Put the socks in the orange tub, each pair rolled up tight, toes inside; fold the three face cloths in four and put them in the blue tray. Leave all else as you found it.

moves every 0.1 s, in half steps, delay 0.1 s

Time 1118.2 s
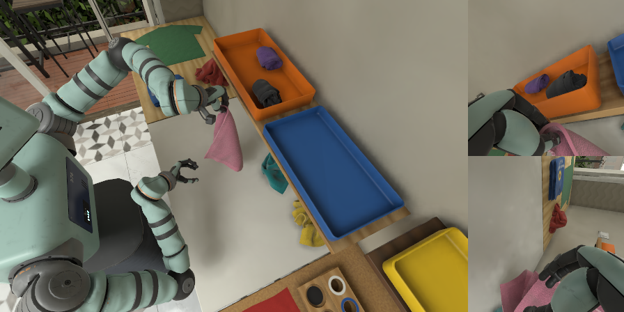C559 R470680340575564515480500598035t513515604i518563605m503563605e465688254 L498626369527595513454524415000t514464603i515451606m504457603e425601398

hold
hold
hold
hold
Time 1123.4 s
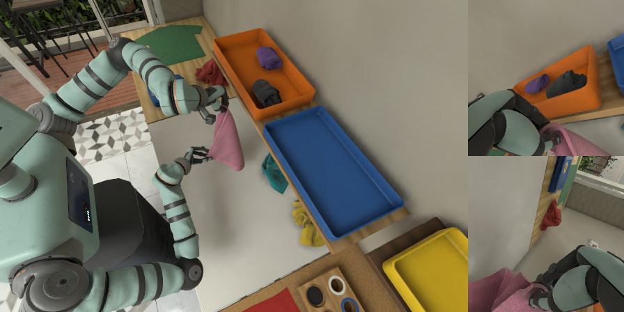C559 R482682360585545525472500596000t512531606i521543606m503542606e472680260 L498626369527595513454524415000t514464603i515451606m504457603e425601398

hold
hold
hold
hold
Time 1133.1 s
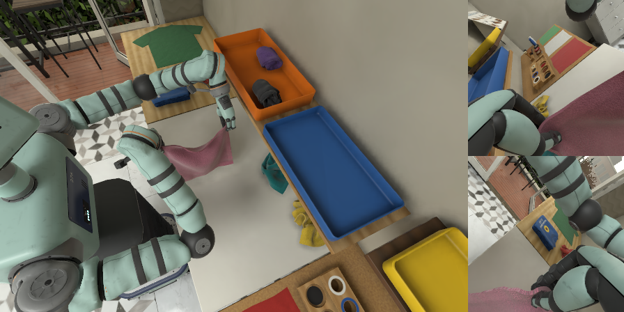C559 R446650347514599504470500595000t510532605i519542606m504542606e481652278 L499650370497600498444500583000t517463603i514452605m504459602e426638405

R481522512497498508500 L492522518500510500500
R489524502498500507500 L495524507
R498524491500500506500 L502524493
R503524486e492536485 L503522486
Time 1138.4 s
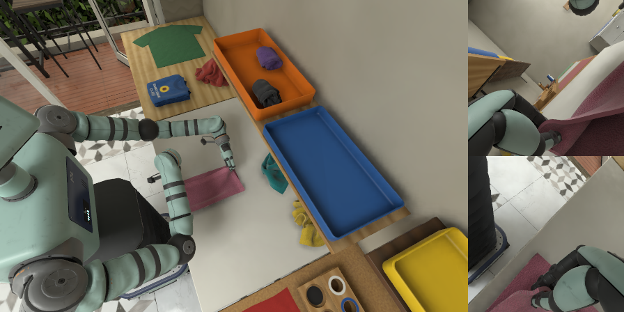C559 R446717341518584449470554578000t510532605i519542605m504542606e465681276 L502717364522584450461554575000t517463603i514452605m504459602e417680389

R492518512497500500500 L492518512
R492520512499500499500 L492518512499500499500
R492518512497500497500 L491516511496500498500
R495508507 L491508505
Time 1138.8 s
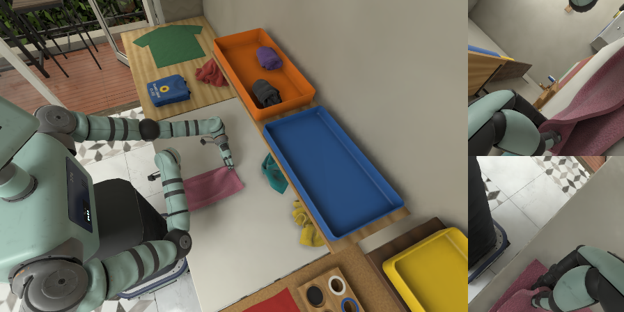C559 R445722344520582447471557577000t510532605i519542605m504542606e461682280 L501722368522583448462556573000t517463603i514452605m504459602e418679388

R497500500
hold
hold
hold
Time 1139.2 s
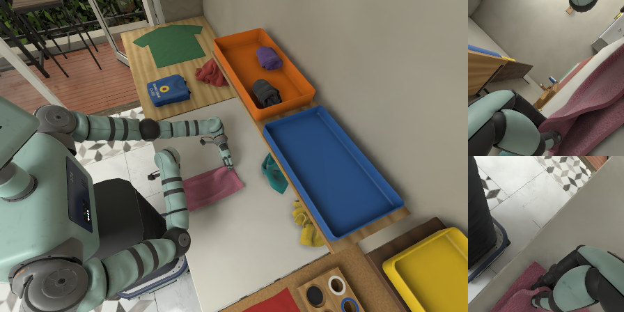C559 R444723345520582446472558577000t510532605i519542605m504542606e460682281 L500723368523582447462557573000t517463603i514452605m504459602e419679388

hold
L499496496
R500496497
L499494496
hold
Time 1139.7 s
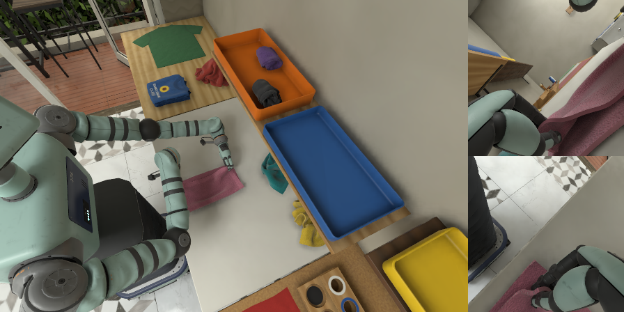C559 R445723345520582446472557577000t510532605i519542605m504542606e460682281 L501723368523582447462557573000t517463603i514452605m504459602e419679388

L497496497
hold
R497492500 L496492498
R494484503 L496482501500502500500
R491478502 L494476505
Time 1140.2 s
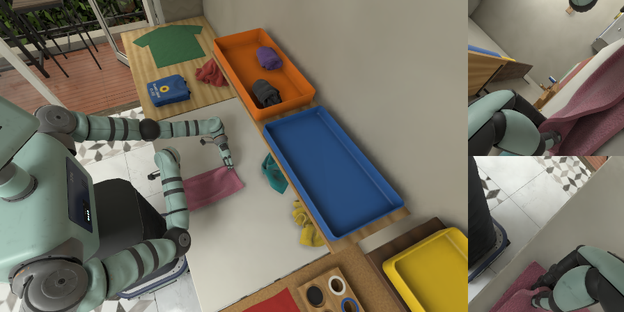C559 R444722345520582446472557577000t510532605i519542605m504542606e460682281 L501722368522582447462557573000t517463603i514452605m504459602e418679388

R491476502 L494474505501502499500
R491482505 L493480507500502500500
R491492511499500501500 L491492511
R491498514497500500500e485500519 L492498512499500499500
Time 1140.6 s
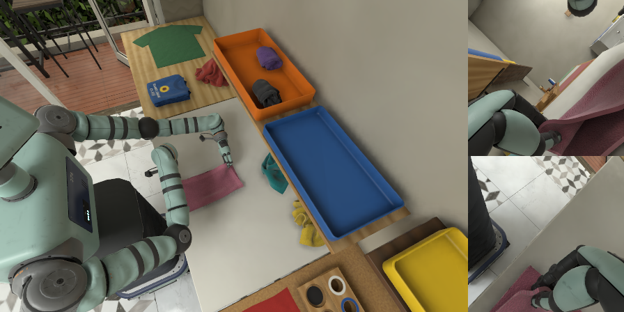C559 R443718347520582446472558577000t510532605i519542605m504542606e461680283 L500718370522582447463557574000t517463603i514452605m504459602e417679390

R491500514 L491500514497500497500
R494506511499500499500 L491504511496500498500
R496512504497498497500e495494510 L496512504496500498500
R499516499496498498500e501492507 L499516499
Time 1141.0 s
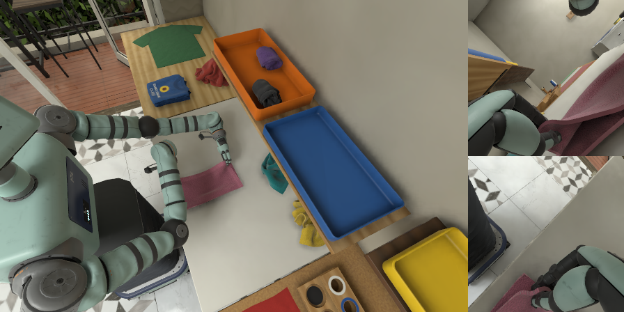C559 R441720350520580444472559575000t510532605i519542605m504542606e458680287 L498720373523580445464559572000t517463603i514452605m504459602e417678391

R499518499497500500500e503494506 L497516497499500499500
R499514499499500499500e501496504 L496510498499500499500
L494502497499500499500
R499498499500500500500 L496496496
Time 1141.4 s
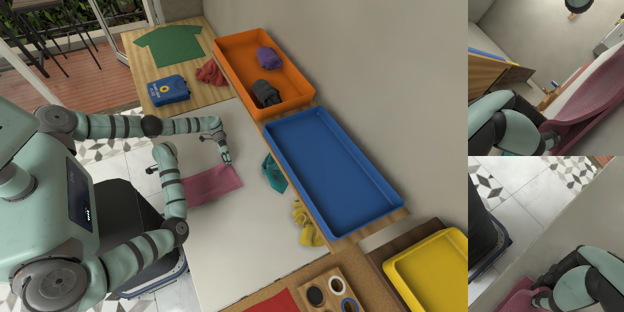C559 R442723350522579443472561574000t510532605i519542605m504542606e459678288 L499723373524579443465561571000t517463603i514452605m504459602e422674389

hold
hold
hold
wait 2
L495494494
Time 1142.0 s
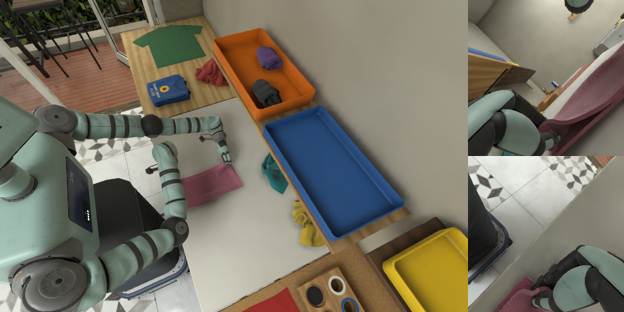C559 R441724350522579442472561574000t510532605i519542605m504542606e459678288 L499724373524579443465561571000t517463603i514452605m504459602e423673388

hold
hold
hold
R499496496t505524490i497485493m500492495 Lt498486494i502514495m500501500
R500494494t503516494i498492496m500496497 L497492494t497494498i502509497m500497502
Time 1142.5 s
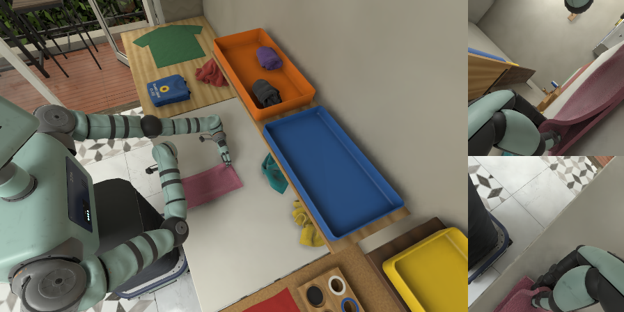C559 R441724350522579442472561574000t510532605i519542605m504542606e459678288 L498724373524579443465561571000t517463603i514452605m504459602e422674389

R500494494t503501499i499506501m500506499 Lt496504501i502502499m500493502
R500494494t502502499i499502500m500502499 L497492494t495507501i502500499m500492502
R500494494t503496499i499508499m500507499 L499492493t494511501i503496499m499489502
R500494494t502498500i499503499m500503500 L498492491i502497500m499495501
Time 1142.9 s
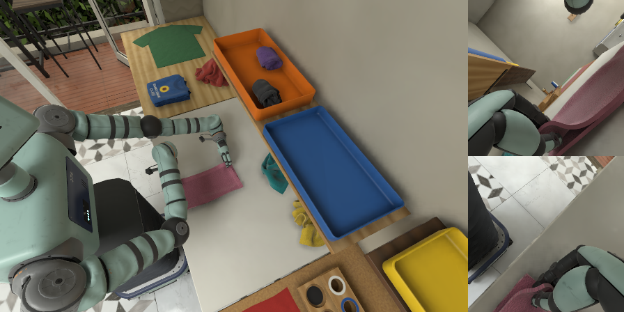C559 R442723349522579443472561574001t511533605i518546606m503546605e459678288 L499723373524579443465561571002t515467604i516451605m504453604e422675389

R500494494t502492500i499509499m501509500 L498492491t499507500i501494500m500495500
Rt500497500i500503500m500503500 L496492496t500503500i500497501m500498500
R497494506t500493500i501506500m500506500 L494492505t501502500i500497500m500497500
R492494515t500497500i501502500m500502500e499484520 L489492515t501502500i500497500m500497500
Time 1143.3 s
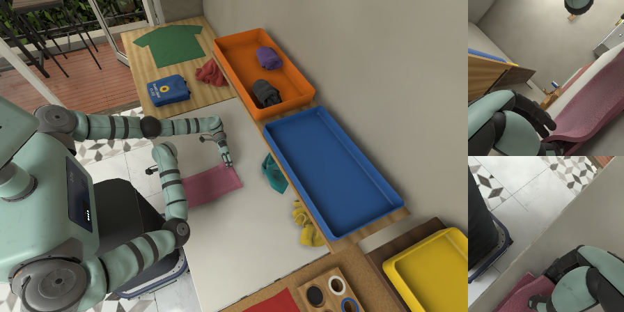C559 R442722349522579442472561574013t513527604i517552605m504552605e460678287 L499722372524579443465561571017t512476604i518446605m503446605e420676389

R489494521t500496500i500504500m500504500e499478525 L486492521
R489492521e496478525 L486492521t500503500i500497500m500497500
R491486519t500497500i500503500m500503500e497478524 L486484518
R492480518t500497500i500503500e500476521 L488478514t500502500i500498500m500498500
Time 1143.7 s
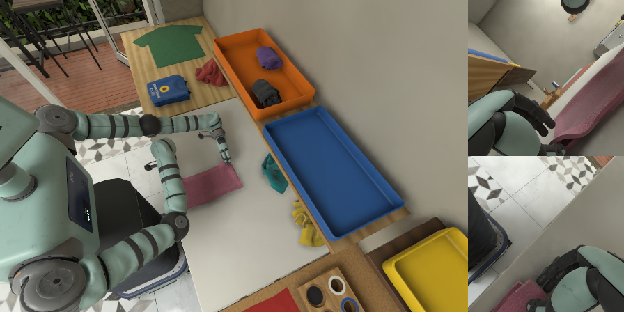C559 R440722353522579442472562573020t513523604i518556605m503556605e459674292 L497722377524579443465561571022t513478604i518443605m503443605e420675391

R491478517m500502500e500474521 L488478514
R494478514503502500500t500497500i500502500m500502500e505474517 L488476516501498501500t500502500i500499500m500499500
R500476503510512502500e521478497 L481468520510490508500m500499500
R505472490517520504500t500497500i500502500m500502500e539482475 L472462526518480514500i500499500m500499500
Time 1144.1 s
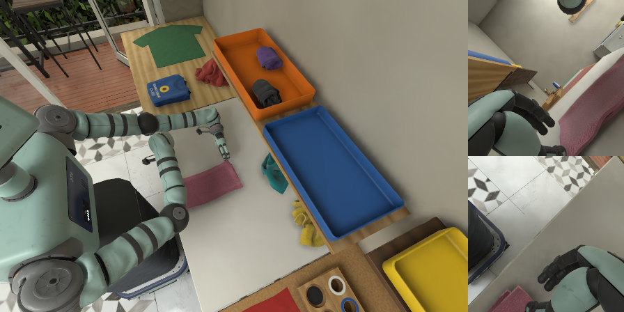C559 R439718357521579443472561574025t513520604i518559605m503558605e460668296 L495718381524579444464561571025t513479604i518441605m503441605e416677394

R505470485520524504500t500498500e540490466 L468458524522474515500m500499500
R505474485520526504500t500498500i500502500m500502500 L466460523522474515500t500502500i500498500m500498500
R508474485520526504500 L468460524522476515500
R508474485520524504500t500498500i500502500m500502500 L471462524521476514500m500499500
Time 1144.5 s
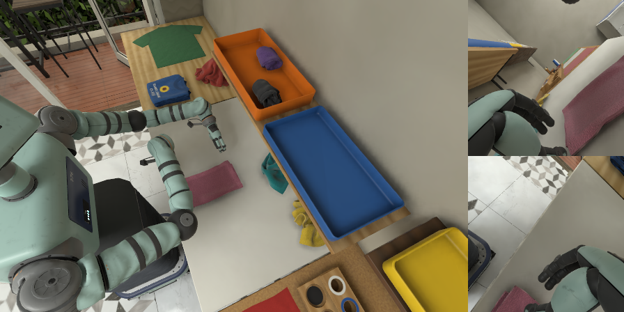C559 R439713356510587452485550586030t513518604i518561605m503560605e468666289 L489710387523590462446544571028t512481604i518440605m503440605e399683404

R508474485520524504500 L471470516512474510500
R506476483520526504500 L471476507504472507500
R507486480517530501500 L471478504500474506500
R507498478516532496500m500501500 L470480503500474506500
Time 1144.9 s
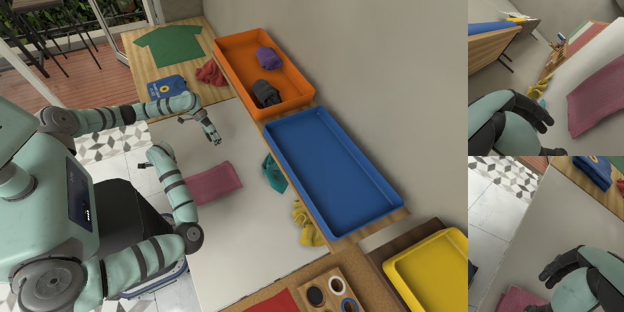C559 R441708353500594465501535594033t513516604i518563605m503562605e473668280 L483704392521595475429532562030t512482604i518439605m503439605e387682411

R508504473516534496500 L472480502500474506500
R508506473516534496500 L472480502500474506500
R507506472514534495500 L473480503501472507500
R505504473514534495500t500499500e494526467 L474480504501474507500
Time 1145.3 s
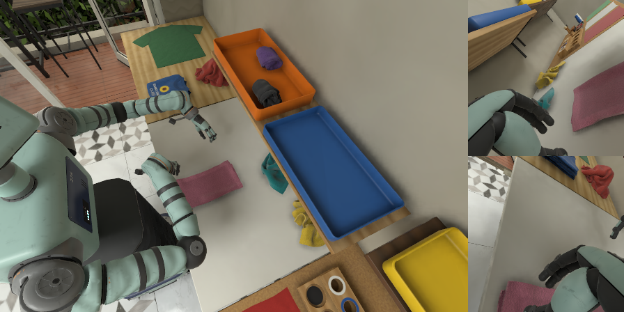C559 R443709349494597477526523594034t513516604i518563605m503563605e474671272 L476700393521596480416529547030t512482604i518439605m503439605e378681414

R507504475514534495500 L483486502500486503500
R507504475514534495500 L493494498499496501500
R507506472514534495500
R507506472514534495500i500501500
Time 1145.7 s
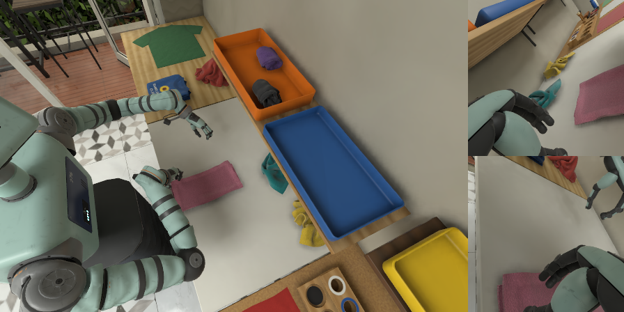C559 R444710344494599490550512586035t512516604i518563605m503563605e473677265 L473698394521596482410526536030t512482604i518439605m503439605e373680416

R505506473516534496500 L500496497
R505506473514532495500
R504506478510532496500
R502508482507532496500t500501500
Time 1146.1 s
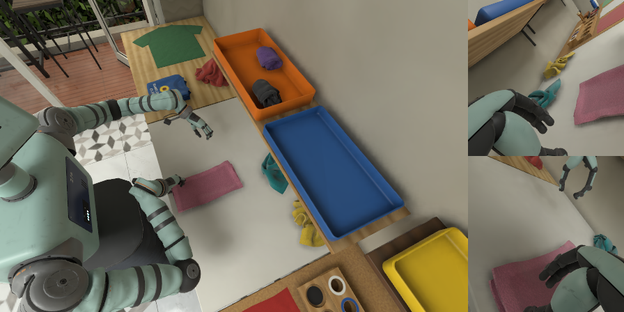C559 R446712339496600503571501571035t512515604i518563605m503563605e469684258 L473698394520596482410526536030t512482604i518439605m503439605e374680416

R502510485506530495500t501500500i500499500
R501510483506530495500i500501500
R501510483506530495500i500499500m500499500
R501508486506528495500
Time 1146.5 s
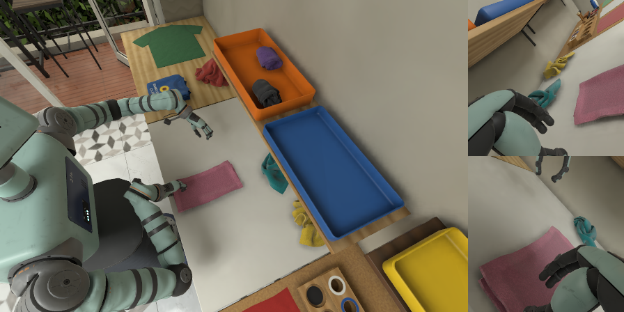C559 R447714335500600509585495552035t513516604i518563605m503563605e461691256 L473698394520596482410526536030t512482604i518439605m503439605e374680416

R499504490504516496500e482514498
Rt499500500
hold
R499498499500500500500
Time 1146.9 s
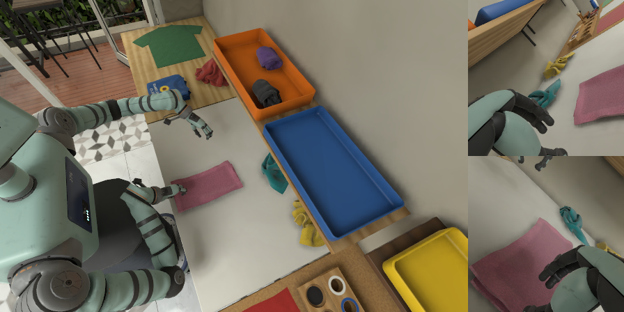C559 R447716334504599512591491540034t513516604i518563605m503562605e456695255 L473698394520596482410526536030t512482604i518439605m503439605e374680416

R499496499
hold
L499498499
L500498500
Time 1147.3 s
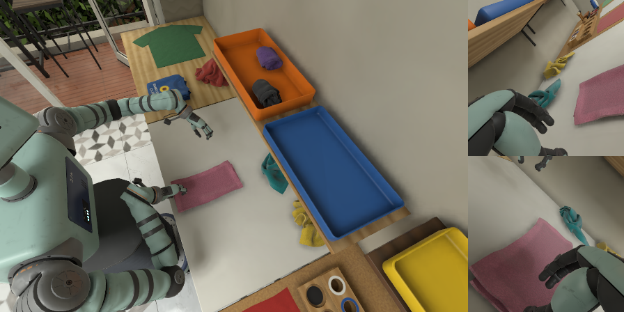C559 R447716334504599511591492540034t512516604i518563605m503562605e456695255 L473698394520596482410526536030t512482604i518439605m503439605e374680416

hold
R500498497
hold
hold
R497510497500500497500
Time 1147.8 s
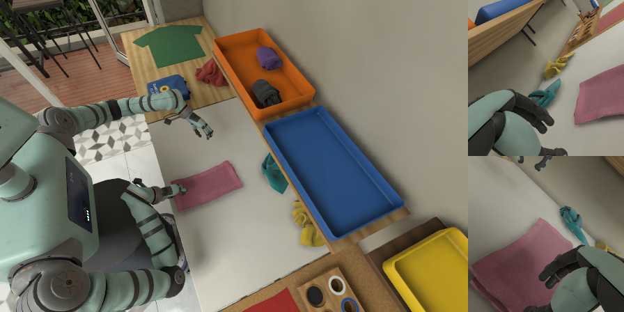C559 R447716334504599511591492540034t512516604i518563605m503562605e456695255 L473698395520596482410526536030t512482604i518439605m503439605e374680416

R497524497502502496500m500501500
R499528496503502494500 L500498497
R499528496503500494500e513490496
R497520497502500496500e513492499
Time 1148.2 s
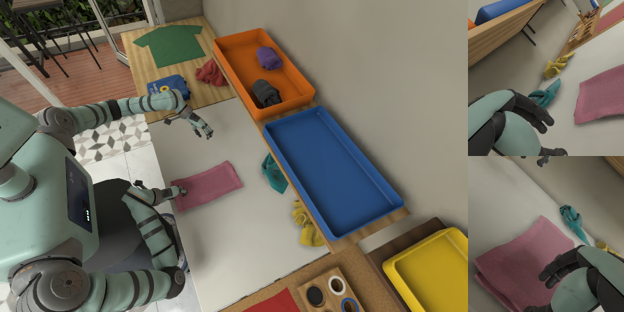C559 R447720334507599512591489539034t512516604i518563605m503563605e457695254 L473698395520596482410526536030t512482604i518439605m503439605e374680416

R499510499
R499506499
R499506499
R500506497
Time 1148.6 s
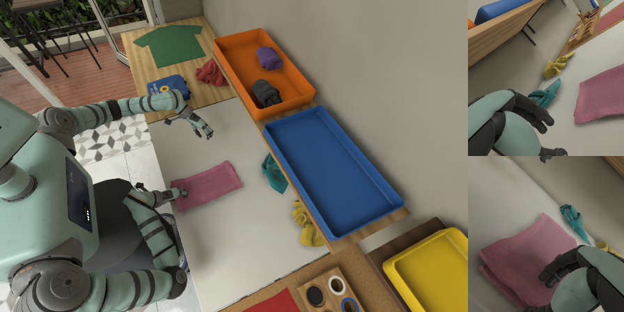C559 R447724334509599513591487539035t512516604i518563605m503563605e458694254 L473698395520596482410526536030t512482604i518439605m503439605e374680416

R500506497
hold
hold
Rm500499500
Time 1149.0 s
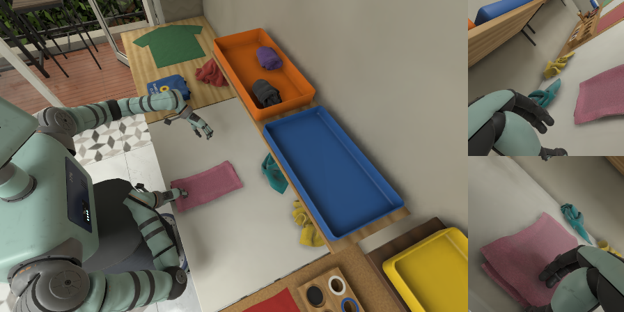C559 R447725334509599513591487539034t512516604i518563605m503563605e459694254 L473698394520596482410526536030t512482604i518439605m503439605e374680416

Rt501500501
Rt500502500i500498500m500497500
R500504497501500499500t501507499i500496500m500498500
R501504499503500497500t501515497i500491499m500495499
R503502500502500496500t502522494i500487497m500493498
R504502499502500496500i499487497m500492499
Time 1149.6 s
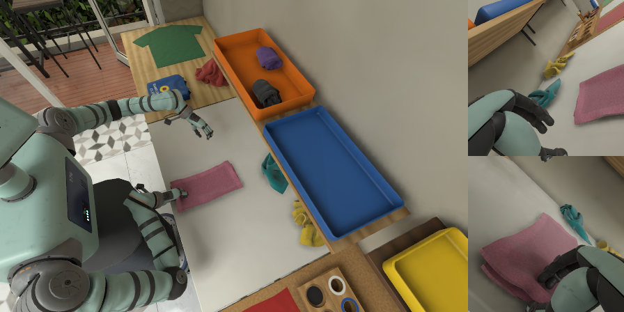C559 R447725334510599514591485539021t513525603i518558605m503560604e459694254 L473698394520596482410526536030t512482604i518439605m503439605e374680416

R503500500502500496500t501512496i499490497m500493499
R501500499502500496500t500507498i500492498m500495500
R501500499502500496500t501508498i500492498m500495500
R504498499502500496500i500492498
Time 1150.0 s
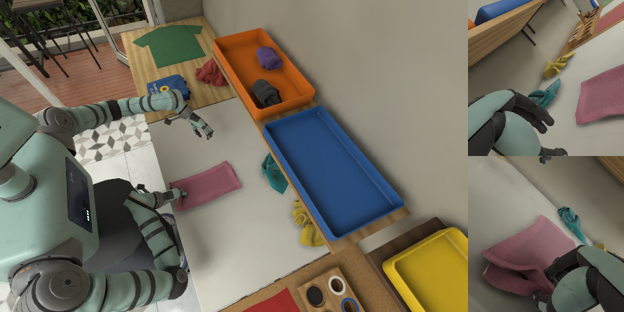C559 R448726334513598515590482539005t514535601i517551603m503554603e459693254 L473698394520596482410526536030t512482604i518439605m503439605e374680416

R504498499503500494500t501510497i499490497m500495499
R503500500503500494500m500495499
R503500500503500494500t500511496i500489497m500495499
R501500499502500496500i500488496m500495499
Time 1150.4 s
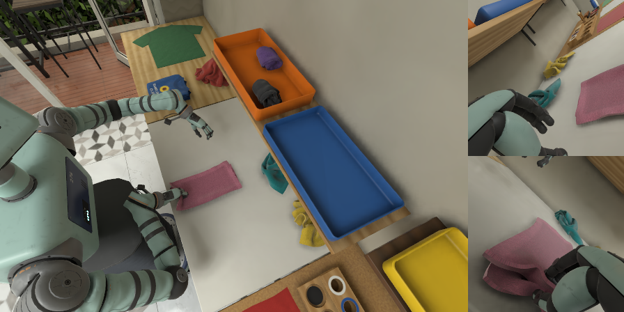C559 R449725335517597517589477539003t514535601i517551604m503551604e459693254 L473698394520596482410526536030t512482604i518439605m503439605e374680416

Rt501512496
R501500499501500499500t500511496m501495499
Rt500509497i500490497
R500500497t500507498i500491497m500496499
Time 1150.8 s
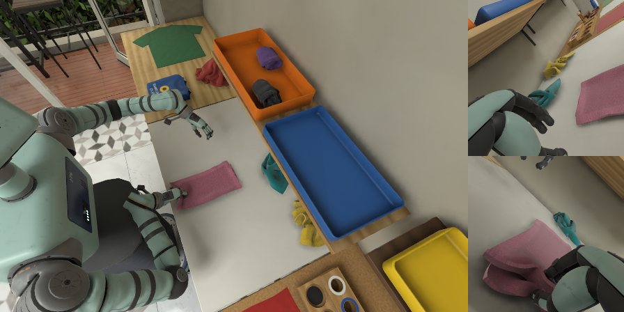C559 R449725335519597518589475538002t514535602i517550605m504550604e460693254 L473698394520596482410526536030t512482604i518439605m503439605e374680416

Rt499504499i500493498m500497499
Rt499502500i499495499m500498500
Rt499500500i500496499
Rt499499501i500497499m500499500
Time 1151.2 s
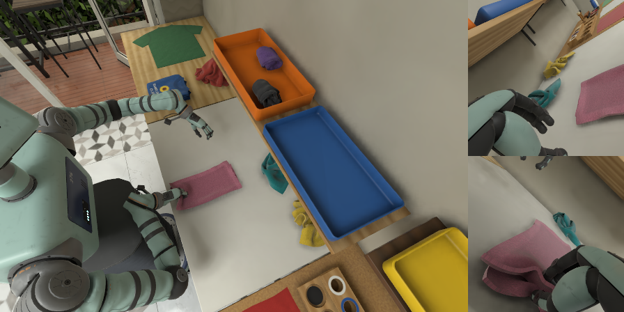C559 R449725335519596518589475538003t514534603i518550605m504550605e460693254 L473698394520596482410526536030t512482604i518439605m503439605e374680416

Rt499498501
Ri500498499
Rt499499500
Rt499499500
Rt499504499i499496499m500498500
R501500499t500511496i499491497m500496498
Rt501518492i499487495m500493497
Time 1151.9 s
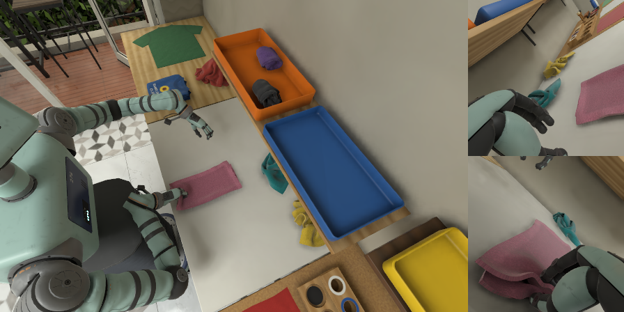C559 R449725335519596518589475538006t514531604i518550605m504550605e460693254 L473698394520596482410526536030t512482604i518439605m503439605e374680416

R504500499t501518492
hold
hold
Ri500488495
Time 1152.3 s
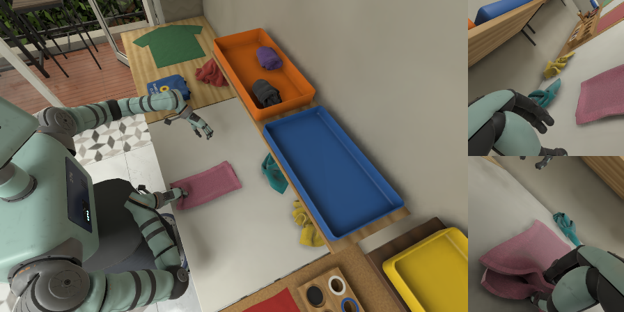C559 R450725335519597518589475538002t514533603i518548605m503548604e460693254 L473698394520596482410526536030t512482604i518439605m503439605e374680416

hold
Ri499488495
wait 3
R503486500e504494504
R506474500e505494506
R507470502e504496504
